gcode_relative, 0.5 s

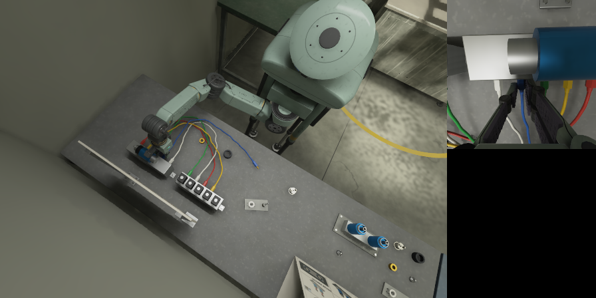R 680 -364 58, 9 0 -100, -3 -100 0, 14. Base. Camera 835 -5 968, -34 -15 -93, -54 84 7

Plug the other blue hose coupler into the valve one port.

G91 G1 X-1.5 Y0.3 Z3.6 A0.0 B0.0 C0.0 S27.5
